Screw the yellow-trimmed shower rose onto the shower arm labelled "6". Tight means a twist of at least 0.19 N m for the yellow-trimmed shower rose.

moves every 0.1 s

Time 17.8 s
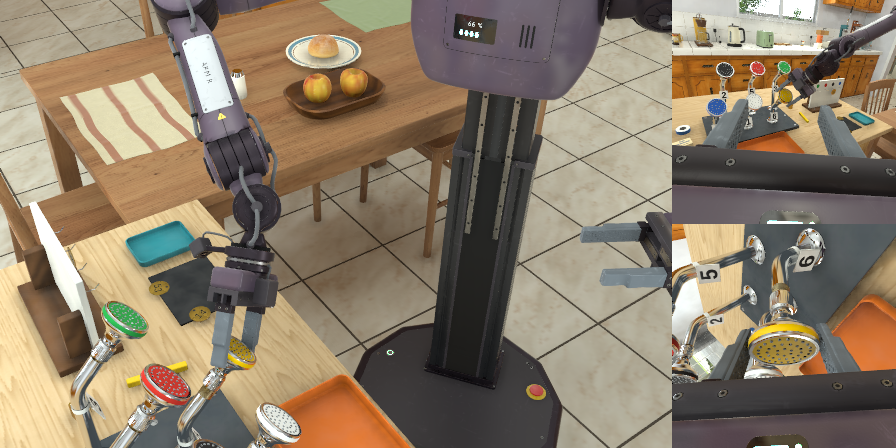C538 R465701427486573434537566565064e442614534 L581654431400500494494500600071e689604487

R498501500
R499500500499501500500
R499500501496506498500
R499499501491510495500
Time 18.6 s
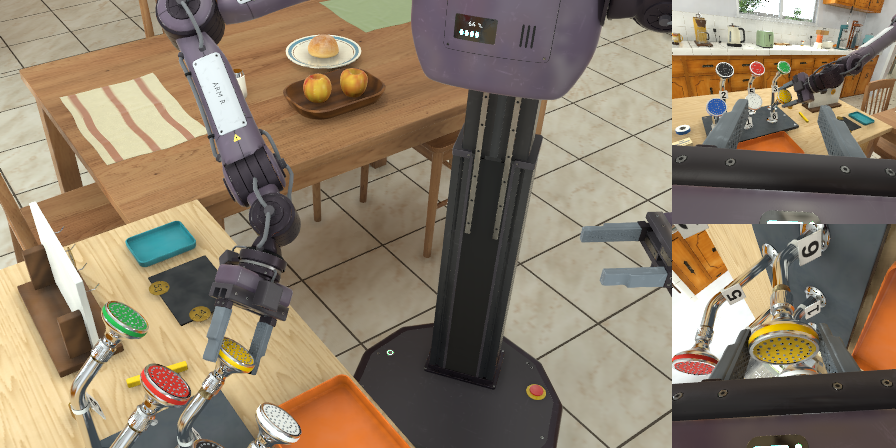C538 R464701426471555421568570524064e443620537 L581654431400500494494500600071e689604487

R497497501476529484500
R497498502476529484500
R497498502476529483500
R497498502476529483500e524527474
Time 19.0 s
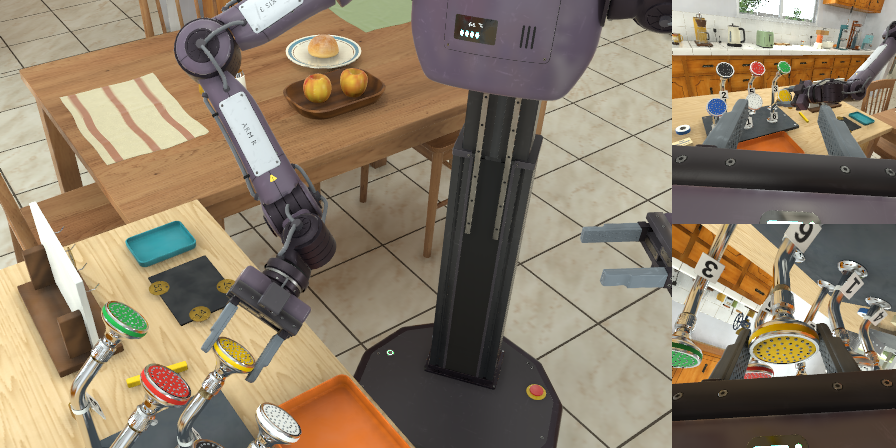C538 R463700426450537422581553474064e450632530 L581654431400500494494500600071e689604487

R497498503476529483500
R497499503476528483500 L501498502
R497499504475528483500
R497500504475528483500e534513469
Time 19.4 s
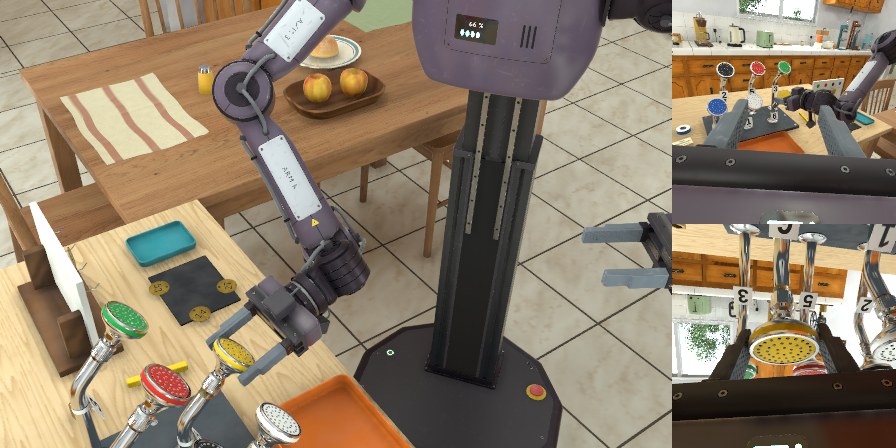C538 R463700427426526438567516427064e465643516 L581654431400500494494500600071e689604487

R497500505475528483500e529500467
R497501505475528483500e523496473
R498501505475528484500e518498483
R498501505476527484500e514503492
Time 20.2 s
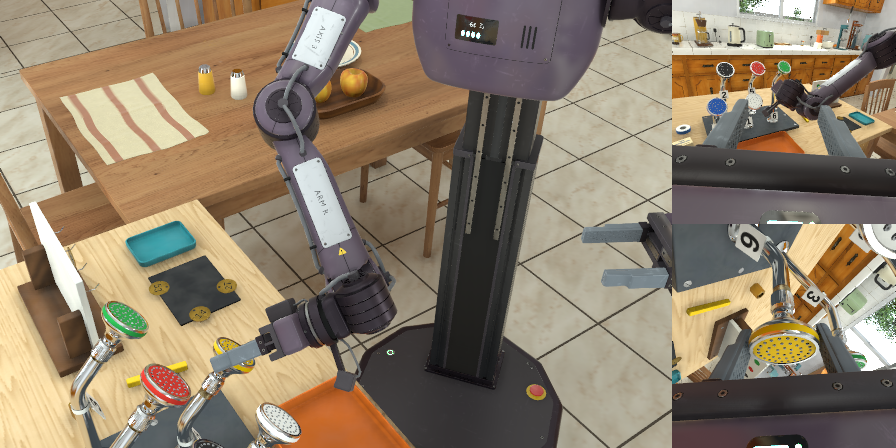C538 R462701429411545494472437428064e482645502 L581654431400500494494500600071e689604487

R500502504475528485500e516507497 L500498503
R500502504475528485500e513506499
R500502504476528485500e510505500
R501502504476528485500e506505501
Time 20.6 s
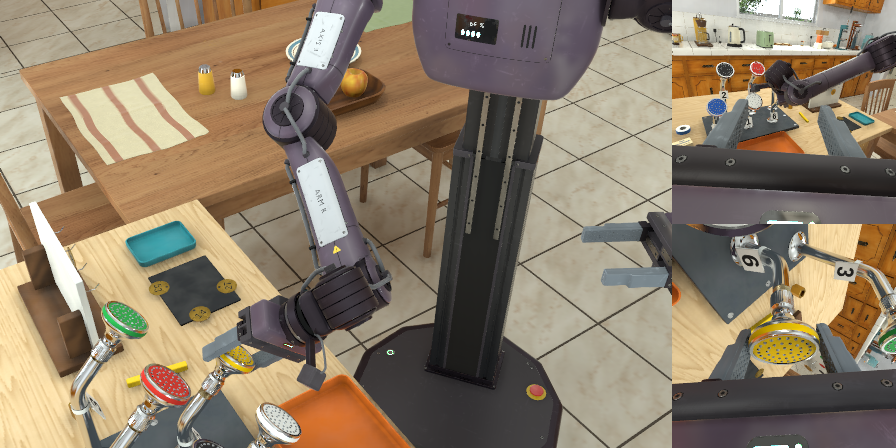C538 R463701429426567510433430474064e487647501 L581654431400500494494500600071e689604487

R501502503476529485500e504506503
R501502503476529485500
R501502502476528485500e503510508
R501502502476529485500
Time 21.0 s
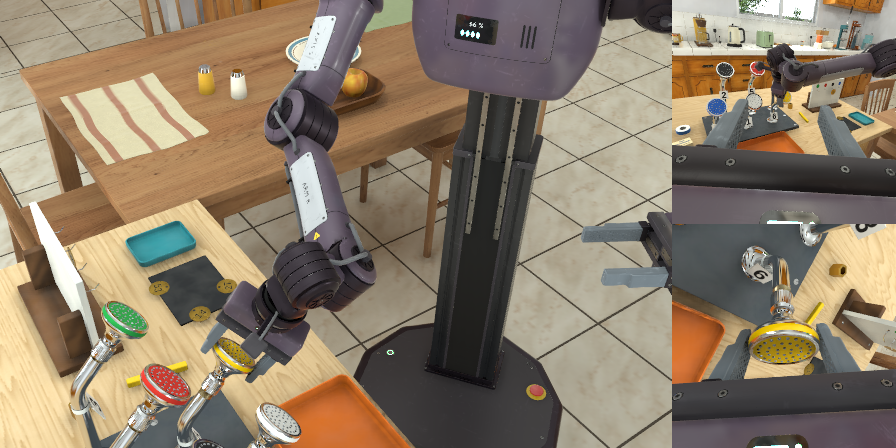C538 R463702429450586509419450530064e487650504 L581654431400500494494500600071e689604487

R501502502476529485500e507514511
R501501501476529485500
R502501500476529485500e520518512
R502500499476528485500
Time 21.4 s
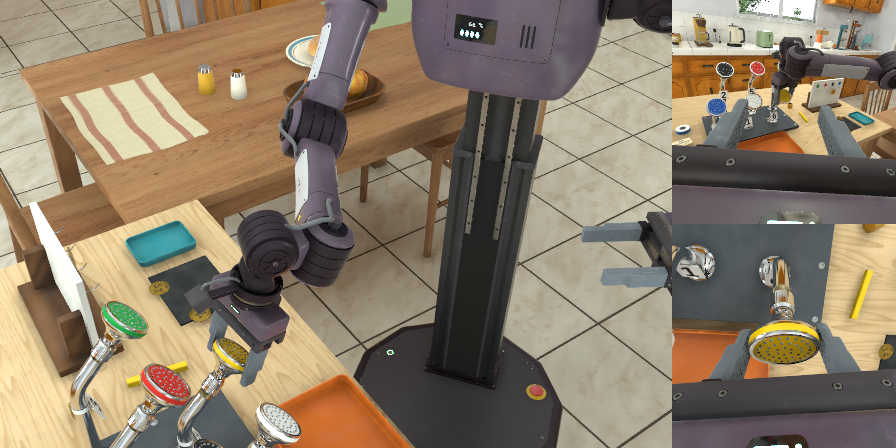C538 R464703429474596492435489575064e492657510 L581654431400500494494500600071e689604487

R501500499477527486500
R501499499479526486500
R500500501486518491500 L500499501
R499500502495507497500
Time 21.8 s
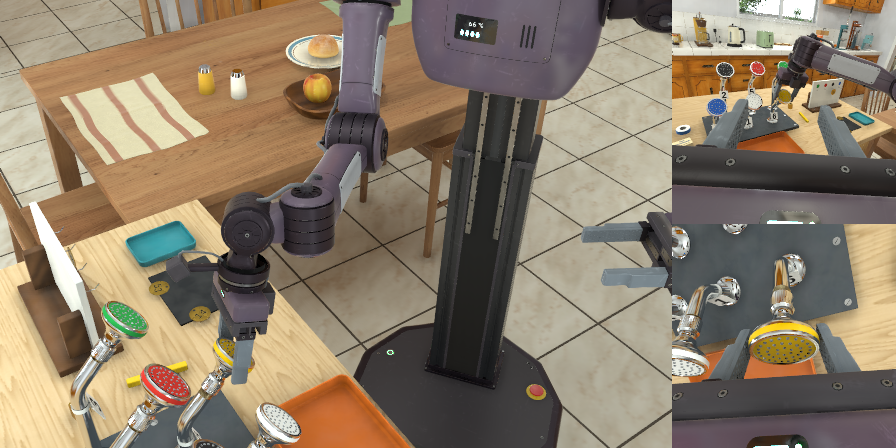C538 R465703428485595473462519591064e509663512 L581654431400500494494500600071e689604487

hold
hold
R499500502501500500513
hold
hold
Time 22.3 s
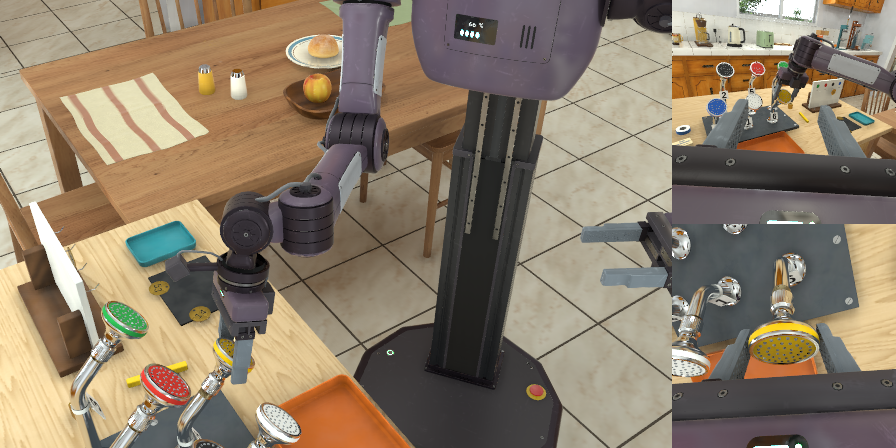C538 R465703428485595473462520591064e509663512 L581654431400500494494500600071e689604487

hold
R498498502500500501500
R497499502498501506500
R496499501495503512500
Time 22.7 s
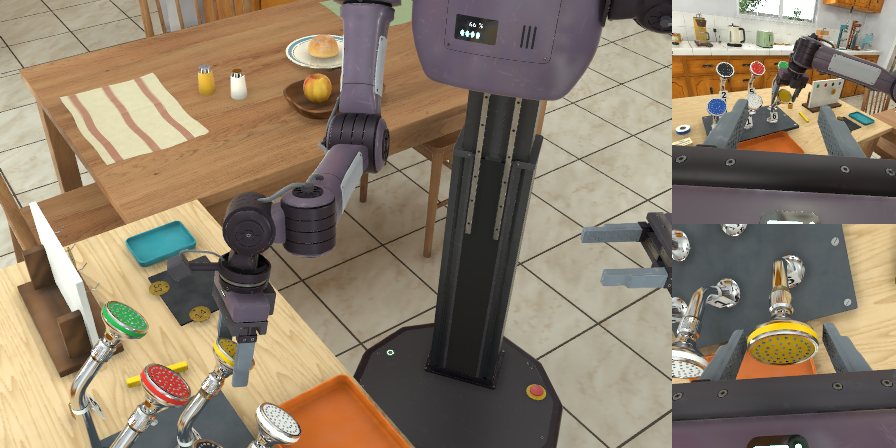C538 R464703428482595473462519591077e510664513 L581654431400500494494500600071e689604487

R497498501494503515500e516510517
R498497501495502511500
hold
hold
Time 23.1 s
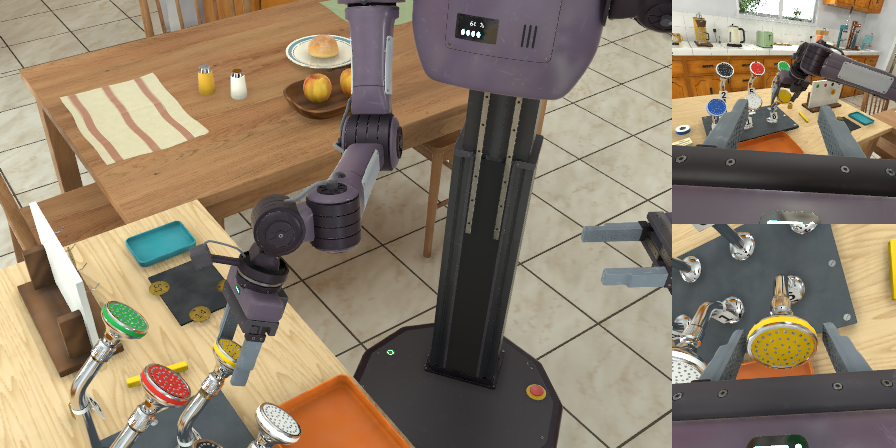C538 R464702428467589468462519591077e515667519 L581654431400500494494500600071e689604488

hold
R500500501
R500499502501499500500
R500499502506484506500
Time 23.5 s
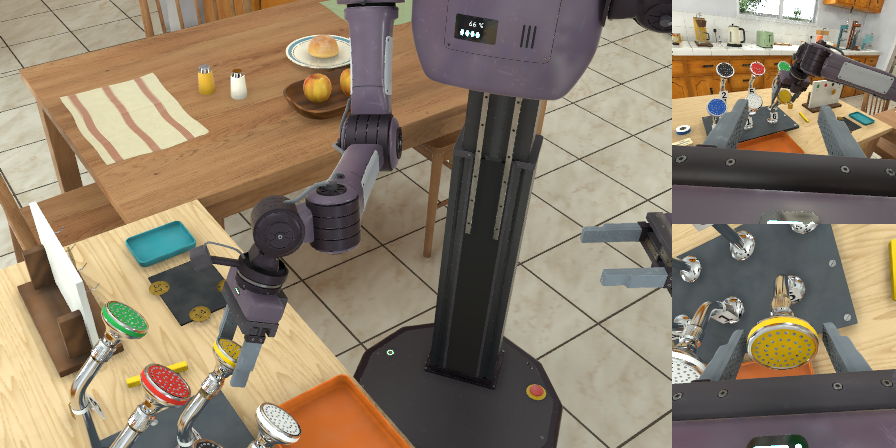C538 R464703428467589468462519591077e515667519 L581654431400500494494500600071e689604488

R499499501513465513500e486504507
R499500502517455516500
R499500501517454516500
R499500502511469516500
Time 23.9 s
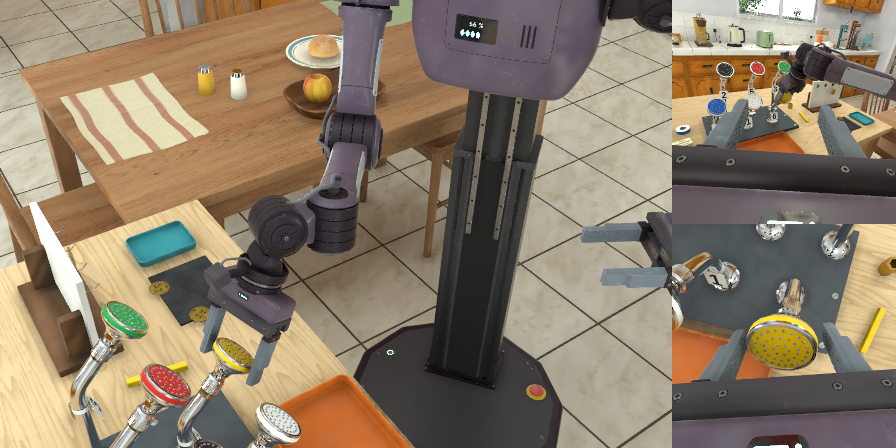C538 R464703428467589468416487552077e506669523 L581654431400500494494500600071e689604487

R499498501501489514500e492504513
R499498501496500513500
R498498501495502513500
R498499501495502513500
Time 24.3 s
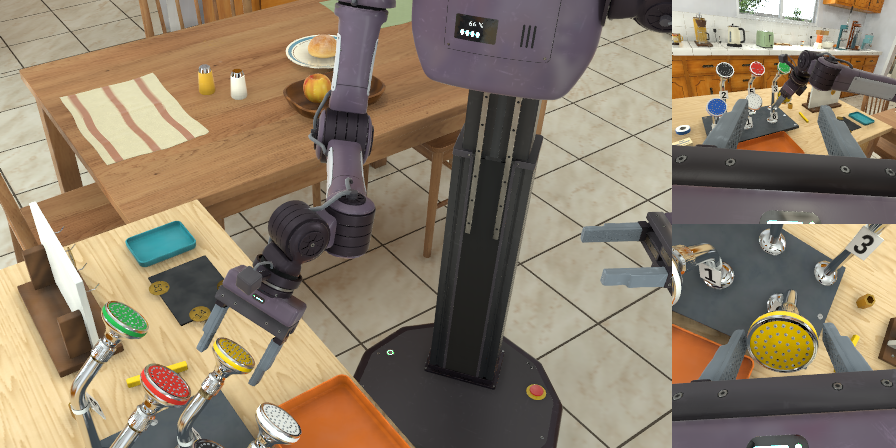C538 R463702428452580464416470545077e504670529 L581654431400500494494500600071e689604487

R498499501495501513500
R498498501506488516500
R499499501522472519500
R498499501530464520500e465493502
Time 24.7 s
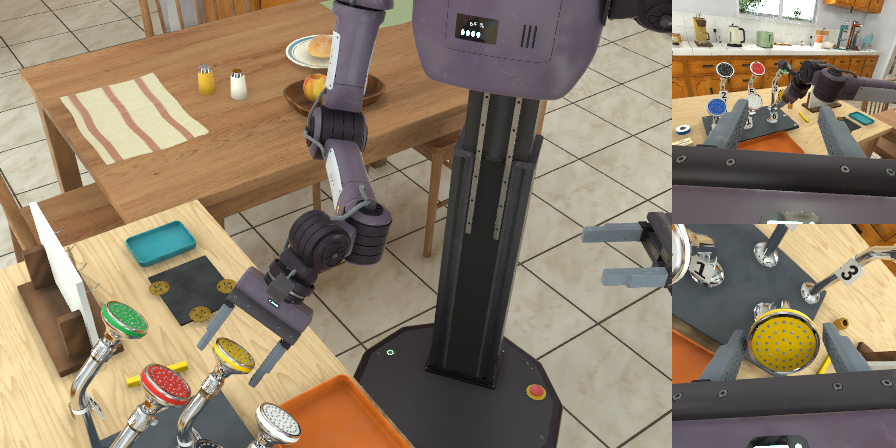C538 R463702428441570460419450532077e499670531 L581654431400500494494500600071e689604488

R498500501532462520500
R499500501532462520500
R501499501531463520500e468487503
R501499502531463520500
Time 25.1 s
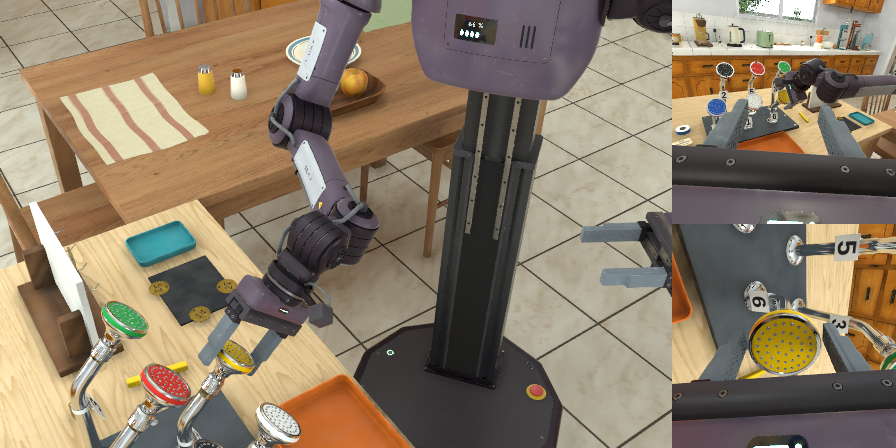C538 R463702427441571461448430451077e483665532 L581654431400500494494500600071e689604487

R499499502531462520500
R499499501531462520500
R500499501531463520500
R500499501531463520500
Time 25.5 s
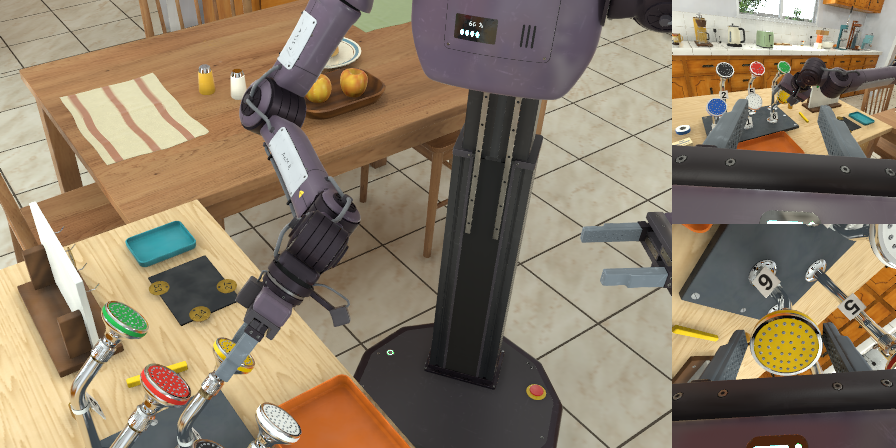C538 R463702428441570461510458410077e473660534 L581654431400500494494500600071e689604488

R500500501532462520500
R500499501531462520500
R500499501531463520500
R499500501531463520500
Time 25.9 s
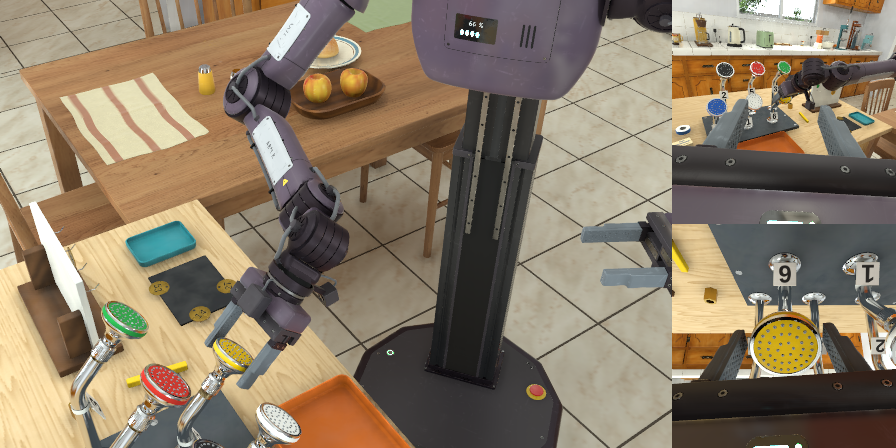C538 R463702428441570461566513426077e467656535 L581654431400500494494500600071e689604488

R499499501532463520500
R500499501532463520500
R500499501531462520500
R500500502531462520500
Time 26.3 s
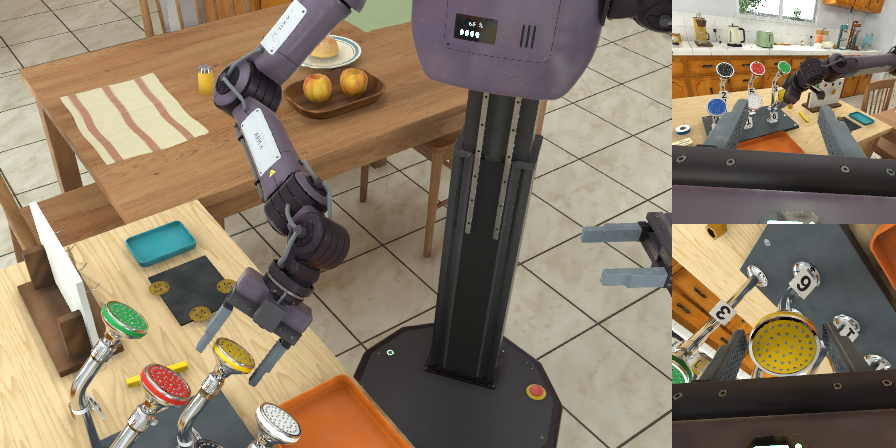C538 R463702428441571461580556479077e463652534 L581654431400500494494500600071e689604488

R500499501531463520500
R500500501532463520500
R499500501532463520500
R499499501531463521500e494485484
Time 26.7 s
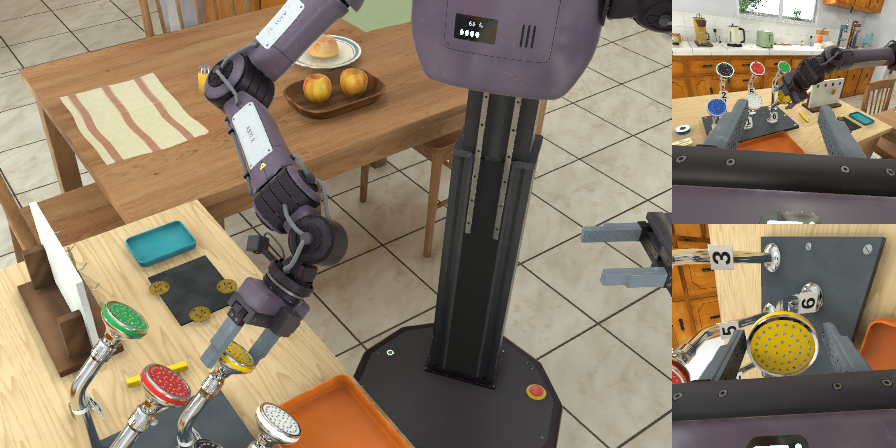C538 R463702428441571461550570552077e461648530 L581654431400500494494500600071e689604488

R500499501531463520500
R500499502532463520500
R500500502531462520500
R500499501531462520500
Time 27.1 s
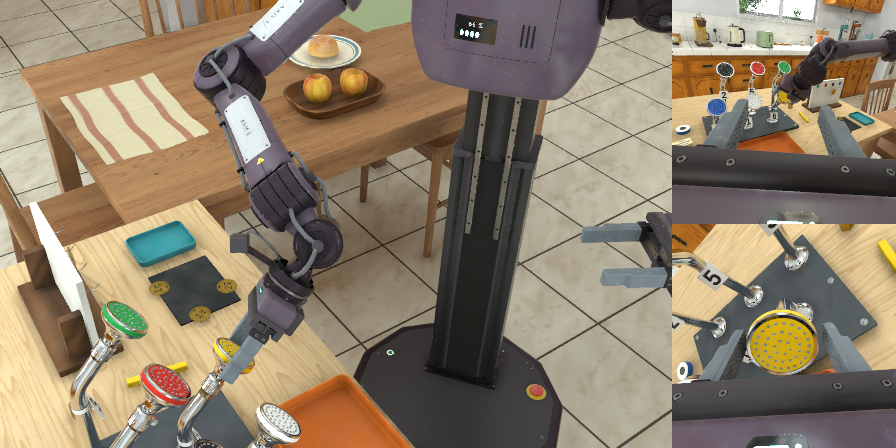C538 R463702428441571461487540591077e458640523 L581654431400500494494500600071e689604487

R499499501532463520500
R500499501531463520500
R500499501531463520500
R500500502531463521500
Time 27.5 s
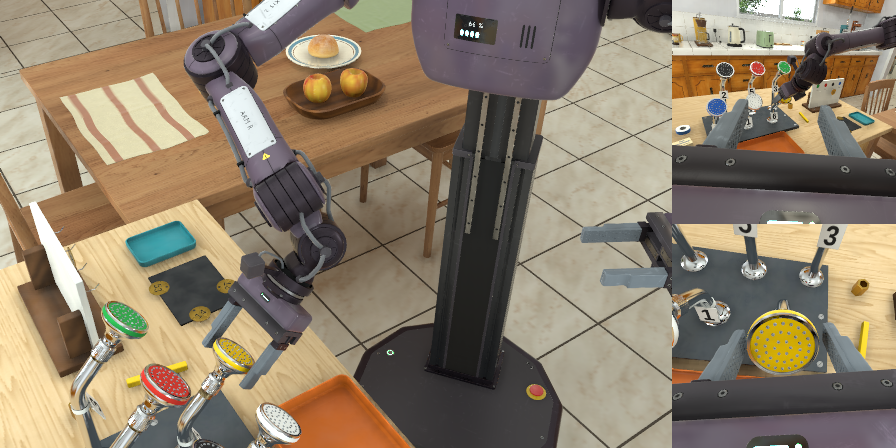C538 R463702428441571460429478566077e457631516 L581654431400500494494500600071e689604487

R500500501531463521495
R500499501532463520500
R500499501531464519500
R499499502521475513500
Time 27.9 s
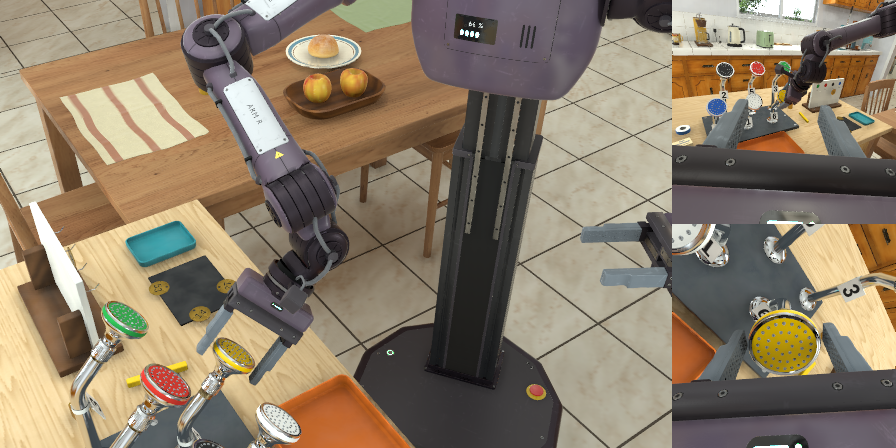C538 R463702428441571461423436500077e457622509 L581654431400500494494500600071e689604487

hold
R500499502501499501500
R500500502500500500494
hold
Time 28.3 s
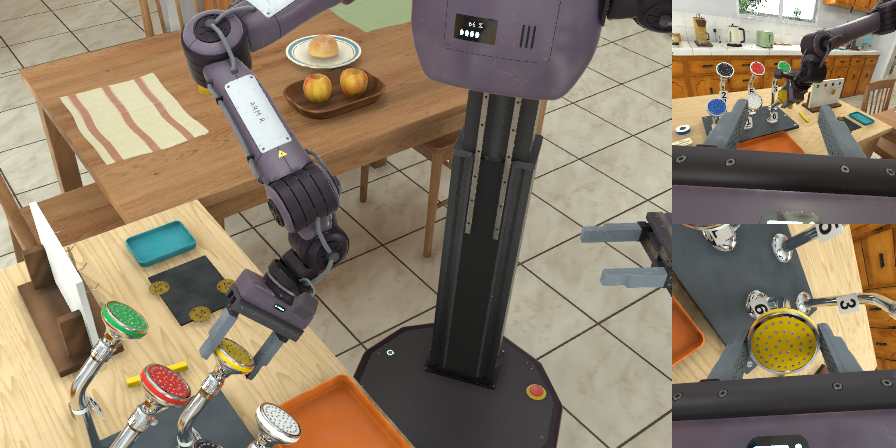C538 R463702428441571461427433489066e457621508 L581654431400500494494500600071e689604487

R500499501499500500494
hold
hold
hold
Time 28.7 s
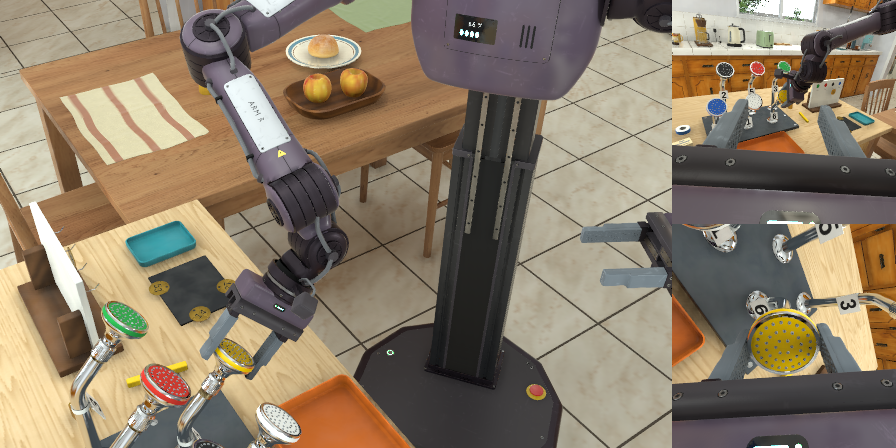C538 R463702428441571460427433489065e457621509 L581654431400500494494500600071e689604487

R500500501487516491494
R500500501474532483500
R500499501469537480500
R500499501468537480500
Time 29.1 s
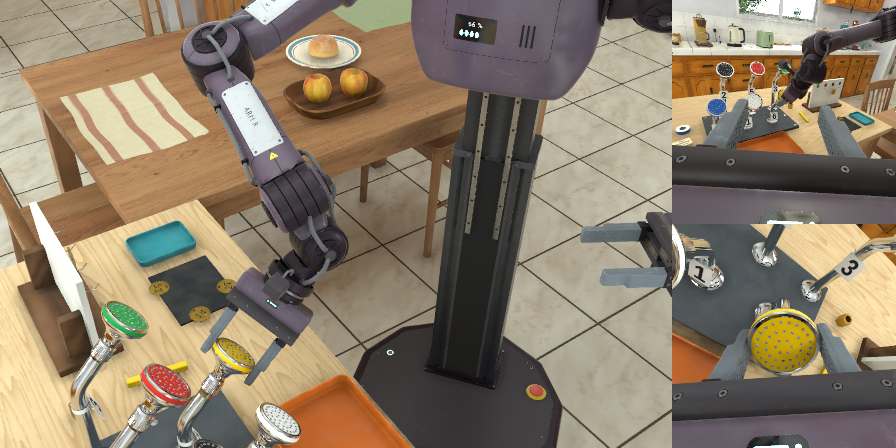C538 R463702428441571461421459545065e457627512 L581654431400500494494500600071e689604487

R499499501469537480500
R499499501469537480500
R499499501469537480500
R499499501469537480500
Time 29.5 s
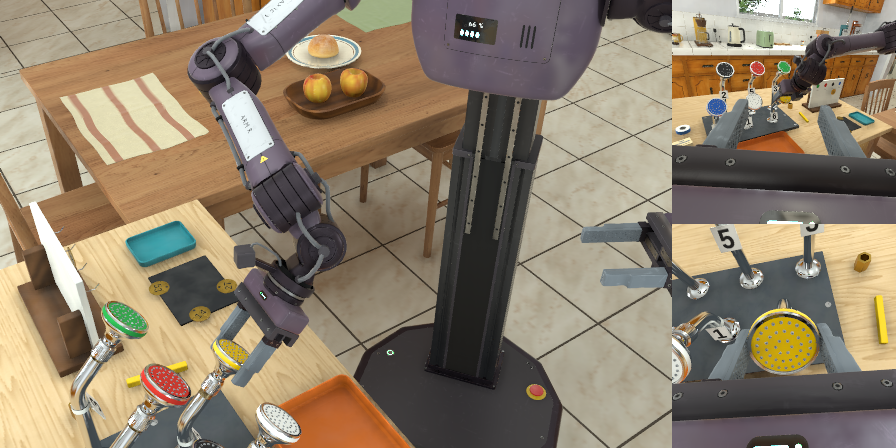C538 R463702427441571461456513589065e458636519 L581654431400500494494500600071e689604487

R499499502469537480500
R498499502469536480500
R498499502469536480500
R498499502469537480500 L501498503
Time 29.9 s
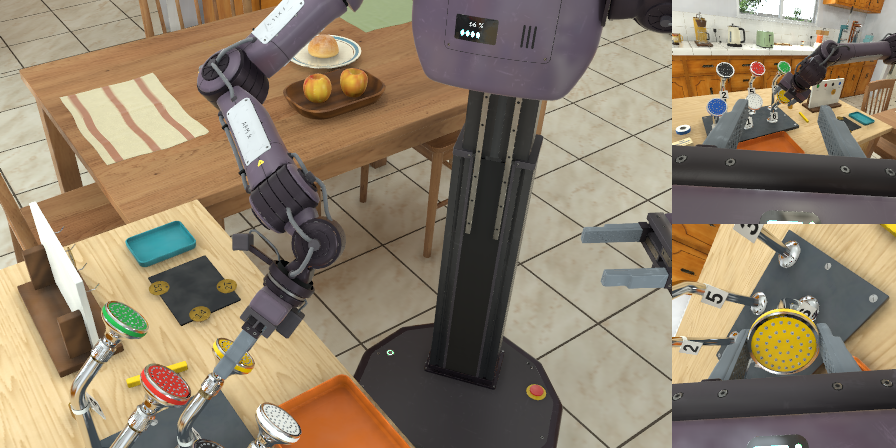C538 R463702427441571460510555583065e459644526 L581654431400500494494500600071e689604488

R498499503469537480500
R499500503469537480500
R499500503470536479500
R499500503470536479500
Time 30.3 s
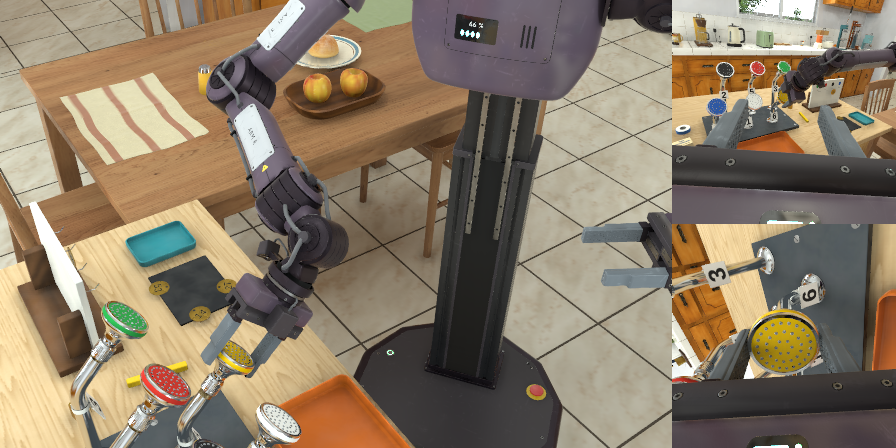C538 R463702427441571460569569521065e461649531 L581654431400500494494500600071e689604487

R499500503469537480500
R499500503469537480500
R499500503469537480500
R499500502470536480500
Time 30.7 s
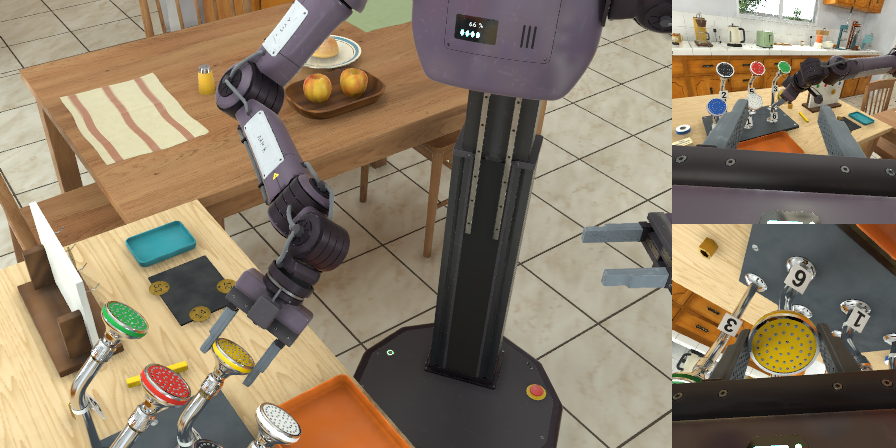C538 R463702427441570461578538450064e464653534 L581654431400500494494500600071e689604487

R499500502469536479500
R499500502469536479500
R499500502469536480500e511508499
R499500502469537480500 L499498503
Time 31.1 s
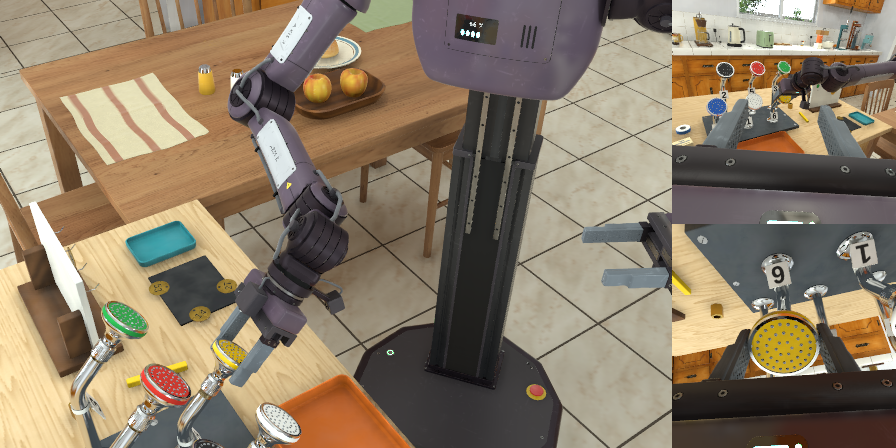C538 R463702427441571461541484410064e469657535 L581654431400500494494500600071e689604487

R499500502469537480500
R499500502469536480500
R499500502469536480500
R499500502469537480500e521512495
